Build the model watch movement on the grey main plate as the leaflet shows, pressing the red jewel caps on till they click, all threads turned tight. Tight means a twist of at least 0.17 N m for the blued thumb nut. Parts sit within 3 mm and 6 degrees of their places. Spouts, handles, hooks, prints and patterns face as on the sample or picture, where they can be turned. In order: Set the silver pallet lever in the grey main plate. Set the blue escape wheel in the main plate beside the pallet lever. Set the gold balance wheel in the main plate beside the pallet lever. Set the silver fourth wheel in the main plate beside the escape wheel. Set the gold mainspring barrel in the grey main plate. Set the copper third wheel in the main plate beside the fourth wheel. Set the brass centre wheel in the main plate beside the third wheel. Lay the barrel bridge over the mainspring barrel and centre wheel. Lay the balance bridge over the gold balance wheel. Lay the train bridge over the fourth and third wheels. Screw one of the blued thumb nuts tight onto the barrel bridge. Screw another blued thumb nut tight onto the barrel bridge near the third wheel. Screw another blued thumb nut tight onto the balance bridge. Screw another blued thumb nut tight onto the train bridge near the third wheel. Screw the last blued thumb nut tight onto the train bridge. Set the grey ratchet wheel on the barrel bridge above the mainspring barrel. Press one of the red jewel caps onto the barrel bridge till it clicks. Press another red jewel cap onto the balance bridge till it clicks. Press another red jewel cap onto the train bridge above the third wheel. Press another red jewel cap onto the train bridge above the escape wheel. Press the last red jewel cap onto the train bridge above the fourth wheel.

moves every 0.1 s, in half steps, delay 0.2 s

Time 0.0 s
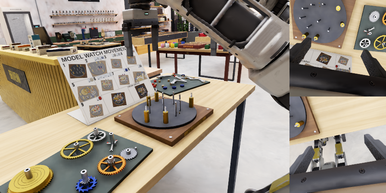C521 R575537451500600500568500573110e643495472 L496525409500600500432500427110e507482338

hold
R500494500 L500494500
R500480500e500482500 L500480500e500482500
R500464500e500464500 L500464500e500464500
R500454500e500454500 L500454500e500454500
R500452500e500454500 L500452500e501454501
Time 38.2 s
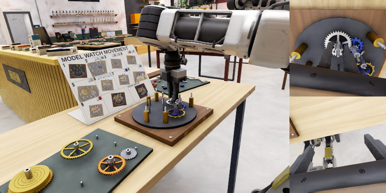C521 R594544465500600500569500573110e666498473 L524577438500600500556500417022e506504371

L478428479500498500500
L458452460500490500500
L439482442500484500500
L426498430500482500500
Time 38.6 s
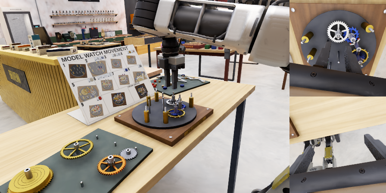C521 R595544465500600500569500573110e666498473 L519564434500600500559500419030e503497364

L420500427500482500500
L420500427500482500500e470496421
L422500425499484499500e477494423
L422500425499484499500
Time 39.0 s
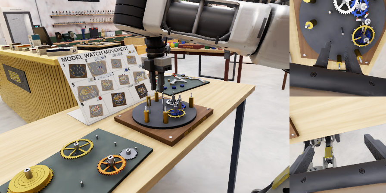C521 R594544465500600500569500573110e666498473 L502563418500600501569501428030e495496347

L420502424499482501500
L420500424499482501500
L420500424500482500500
L419500425500482500500
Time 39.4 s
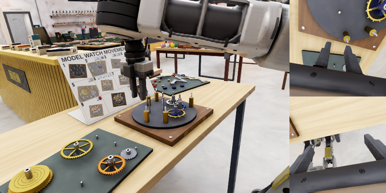C521 R595544465500600500569500573110e666498473 L485563402500600500578500437030e491497330

L422500425499484501500
L422500425499484501500e502504452
L422500425500482500500
L420500427500482500500
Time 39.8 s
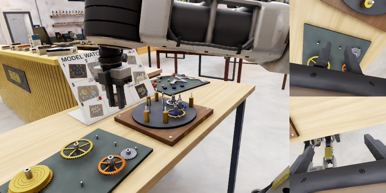C521 R595544465500600500569500573110e666498473 L468563385500600500585500448030e491499317

L420500424500482500500
L420500424499484501500
L422500425499484501500
L420500427500482500500
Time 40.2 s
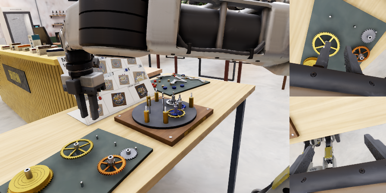C521 R594544465500600500569500573110e666498473 L451563369500600500591500460030e491502309

L420502427500482500500
L425502428499480501500e496502513
L429508432499478501500
L435524441499480501500
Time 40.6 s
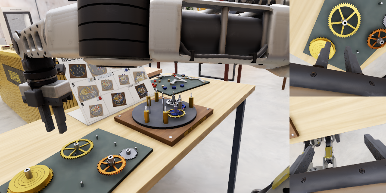C521 R594544465500600500569500573110e666498473 L434564353501600500596500473030e491504310

L445546448500486500500
L462554467500490500500
L481548485499492501500
L494528497
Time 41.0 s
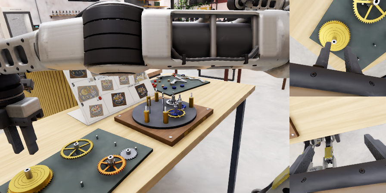C521 R594544465500600500569500573110e666499473 L422572342501600500599499484030e489510317

hold
hold
hold
L500514500
L500528500
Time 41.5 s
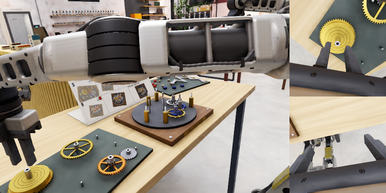C521 R595544465500600500569500573110e666499473 L422575342500600500599500486030e489511318

L500534500
L500532500
L499524501
L500516500
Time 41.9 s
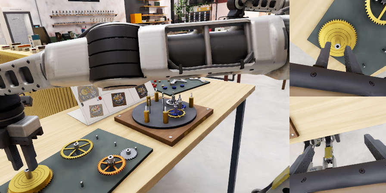C521 R594544465500600500569500573110e666499473 L422581341500600500599500486030e489515319

hold
hold
L500500500
L500500500500500500470
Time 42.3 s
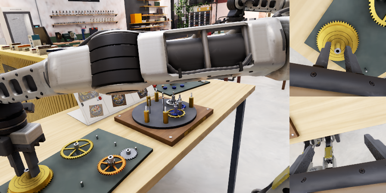C521 R595544465500600500569500573110e666499473 L422584342500600500599500486030e489516320

hold
hold
hold
hold
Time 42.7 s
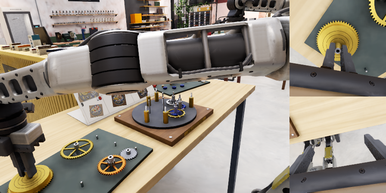C521 R594544465500600500569500573110e666499473 L422584342500600500599500486013e489516320

hold
L500474500
L500446500
L503414503
L509396508
L525400526
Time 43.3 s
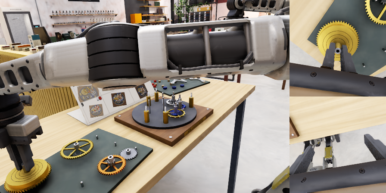C521 R594544465500600500569500573110e666499473 L422574342500600500599500486013e489511318

L545422548
L564456566
L574482576e509478476
L577494579e505484489
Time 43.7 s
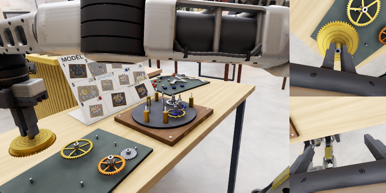C521 R594544465500600500569500573110e666498473 L431558351500600500599500486013e491502312

L580498582e503484503
L580500582
L578498580
L578496580
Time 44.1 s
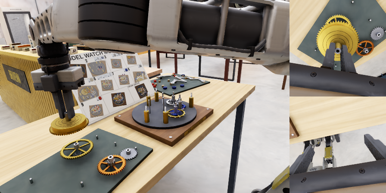C521 R594544465500600500569500573110e666498473 L447557368500600500599500486013e492499311

L578498580
L578498580
L575498580e501484548
L575496580e503482555
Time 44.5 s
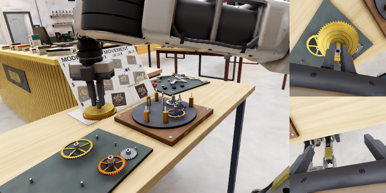C521 R594544465500600500569500573110e666498473 L464557386500600499599500486013e491497319

L577496579e506484561
L578498580e507490565
L578498580e512490569
L577500579e516490573
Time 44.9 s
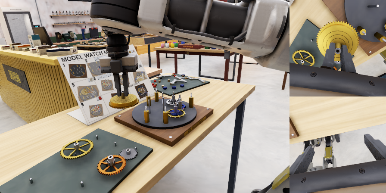C521 R594544465500600500569500573110e666498473 L483557405500600500599500486013e492494332

L572506575e519496570
L555516555e514504555
L532524533e508510535
L512518514e503506514
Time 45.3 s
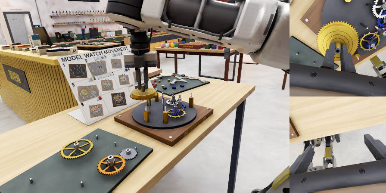C521 R595544465500600500569500573110e666498473 L496559418500600499599500486013e496493347

L503506503
hold
hold
hold
L500504500
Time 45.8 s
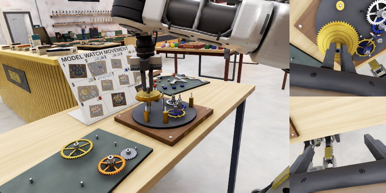C521 R594544465500600500568500573110e666498473 L498562420500600500599500486013e496494349

L500512500
L501516499
L501512499
L500504500
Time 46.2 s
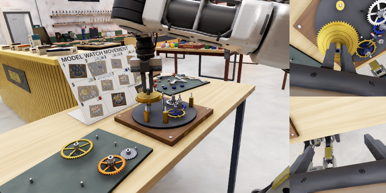C521 R594544465500600500569500573110e666498473 L498565420500600500599500486013e496495350

L500500500
hold
hold
L500518500
L500540500
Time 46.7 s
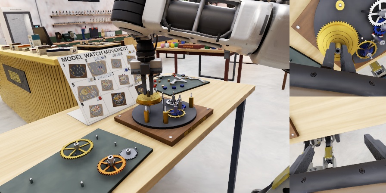C521 R594544465500600500569500573110e666498473 L498565420500600500599500486013e496496350

L500552500
L500550500
L500538500
L500524500500500500510
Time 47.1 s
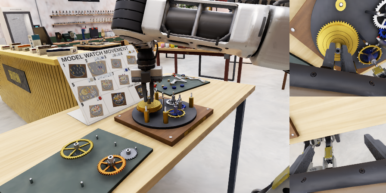C521 R594544465500600500569500573110e666498473 L498576420500600500599500486013e495501351

L500510500500500500509
hold
hold
hold
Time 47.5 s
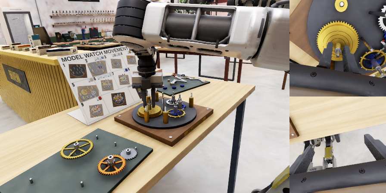C521 R594544465500600500569500573110e666498473 L498579420500600500599500486022e495502352

hold
L500474500
L498448496500500500508
L493428482
L486428462
L474452431
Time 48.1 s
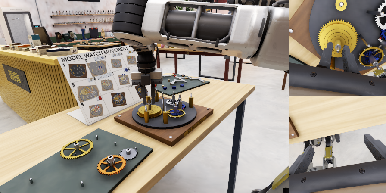C521 R595544465500600500569500573110e666498473 L498572419500600500599500486030e495498348

L467484407500502500500e484486407
L462500398e486498398
L461500396500502500500e493502397
L461500396
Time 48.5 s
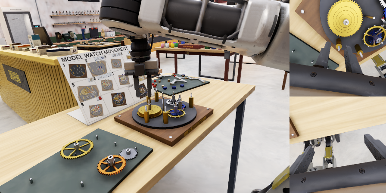C521 R594544465500600500568500573110e666498473 L492563403500600500599500485030e492495330

L462500398500502500500
L462500398
L462502395499502499500
L461502396499502499500
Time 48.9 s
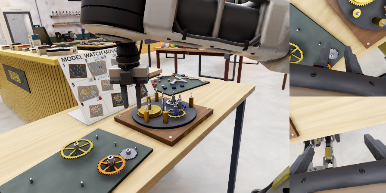C521 R594544465500600500569500573110e666498473 L483563381500600501599500484030e493498307

L462506398497502500500
L465524406499502501500
L470544419499502501500
L480554448
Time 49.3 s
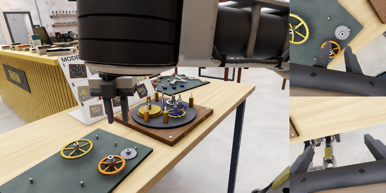C521 R594544465500600500569500573110e666498473 L475564359500600500598500482030e499505288

L491550478500502500500
L497530494
hold
hold
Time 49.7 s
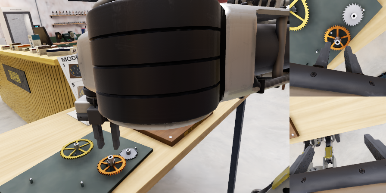C521 R594544465500600500569500573110e666498473 L471575349500600500598500481030e501509284

hold
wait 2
L500500503
hold
hold
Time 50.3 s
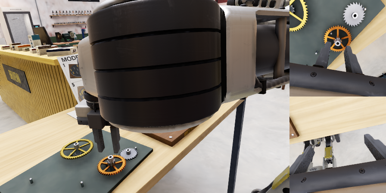C521 R595544465500600500569500573110e666498473 L472575349500600500598500481030e501509284

hold
L500518500
L500536500
L499538499
L499528499
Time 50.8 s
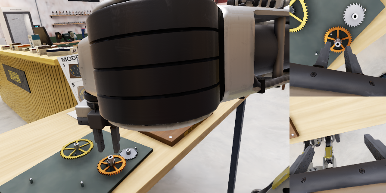C521 R595544465500600500569500573110e666498473 L472578349500600500598500481030e500510285

L500514500
hold
L500500500
L500500500500500500470
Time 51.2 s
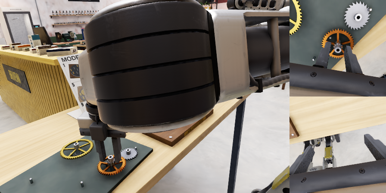C521 R594544465500600500569500573110e666498473 L471583349500600500598500481030e500510285

hold
hold
hold
hold
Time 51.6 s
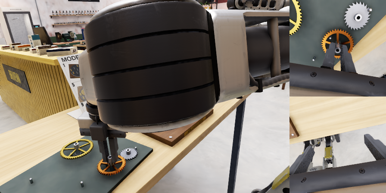C521 R595544465500600500569500573110e666498473 L471583349500600500598500481013e500510285

hold
L500478500
L500452500
L501424501
L503408506
L510408524
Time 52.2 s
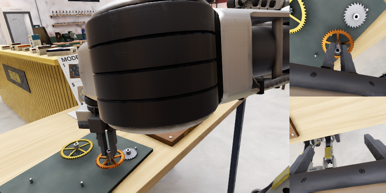C521 R594544465500600500569500573110e666498473 L472571349500600501598500481013e501509284

L521420548499496499500
L533448570499490499500e476462551
L539476584500484500500e473462566
L542492592500484500500e473466574
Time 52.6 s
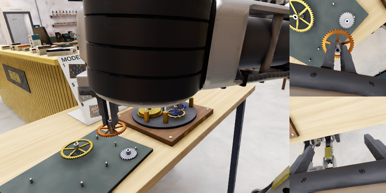C521 R594544465500600500569500573110e666498473 L476557359500600500599500484013e498503290

L543500594500486500500e475472581
L543500594500486500500e481472581
L542500592503486500500
L542500592501486499500
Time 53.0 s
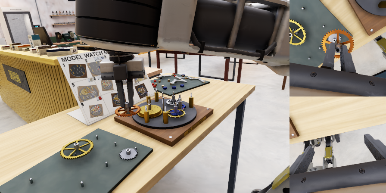C521 R594544465500600500568500573110e666498473 L485556379500600499600500496013e493497307

L543500594500486500500
L543500594501486501500
L543500594501488501500
L542498592500488500500
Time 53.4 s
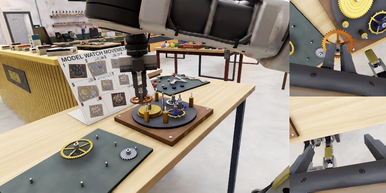C521 R594544465500600500569500573110e666498473 L496556402500600500600500508013e492493328

L542498592500486500500e522490593
L543498594501486499500e529492591
L543500591503486500500
L542504590501486501500
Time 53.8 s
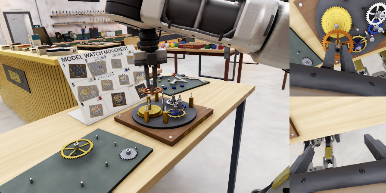C521 R595544465500600500569500573110e666498473 L505556422500600500598500518013e496492348

L537508583500486500500
L528518560500488500500
L516526535
L506518514
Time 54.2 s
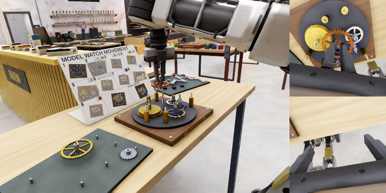C521 R595544465500600500569500573110e666498473 L512558437500600499596500527013e504494365

hold
hold
hold
hold
hold
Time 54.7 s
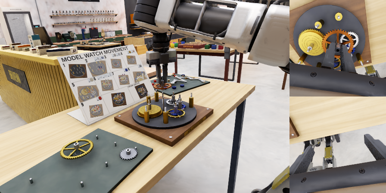C521 R594544465500600500569500573110e666498473 L513561438500600500596500527013e505496367

L499500499
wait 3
L500508500
L500516500
L500518500
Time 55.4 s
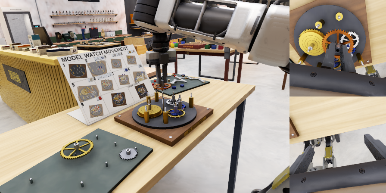C521 R595544465500600500569500573110e666498473 L513561438500600500596500527013e505496367

L500514500
hold
hold
hold
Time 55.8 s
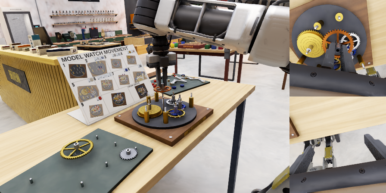C521 R595544465500600500569500573110e666498473 L513564438500600500596500527013e505498367

L499520499
L499540499
L499554499
L499554499
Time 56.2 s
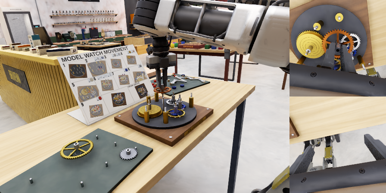C521 R595544465500600500569500573110e666498473 L513567438500600500596500527013e504500368

L499542499
L499526499500500500510
L499514499500500500509
hold
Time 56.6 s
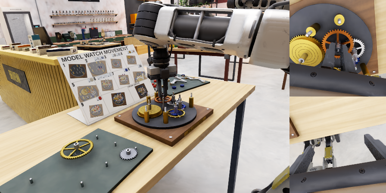C521 R595544465500600500569500573110e666498473 L513577438500600500596500527018e504504369

hold
hold
hold
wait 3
L501500501
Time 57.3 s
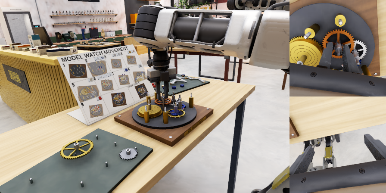C521 R595544465500600500569500573110e666498473 L513578438500600500596500527022e504505369

hold
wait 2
L500476500
L497448497500500500508
L484432485
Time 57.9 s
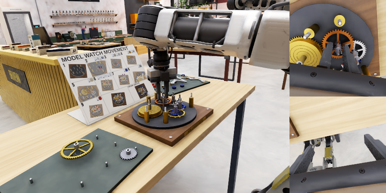C521 R594544465500600500569500573110e666498473 L513578438500600500596500527022e504504369

L467432465
L446456443e472466440
L432486429e466482429
L426500421
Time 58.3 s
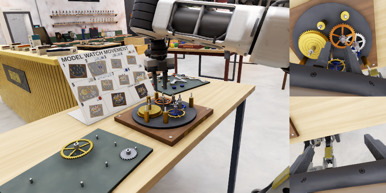C521 R595544465500600500569500573110e666498473 L506563431500600500596500527030e500496360

L423502421
L423500421500502500500
L425500420
L425500420
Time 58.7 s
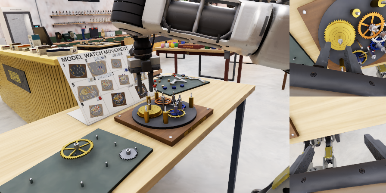C521 R594544465500600500569500573110e666498473 L491563416500600501596500527030e493496343

L425500420
L423500421
L425500423499502501500e497504442
L425500423e499506449
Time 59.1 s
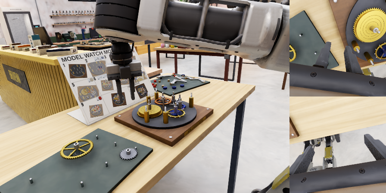C521 R595544465500600500569500573110e666498473 L473563397500600501597500526030e490499327

L423500421e500508453
L425502420e500510459
L425506423e501510467
L430526428
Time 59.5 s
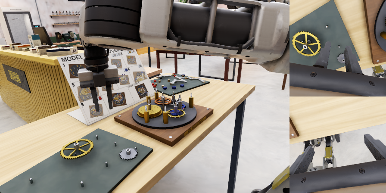C521 R595544465500600500569500573110e666498473 L458563382500600500597500525030e491500317

L442548439500502500500
L462554461
L483548483
L496528496
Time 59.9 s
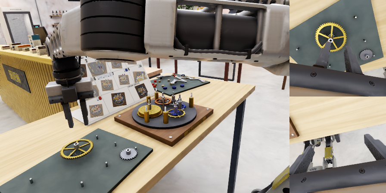C521 R594544465500600500569500573110e666498473 L445570367501600500597499524030e490505313

L500510500
hold
hold
L500512500
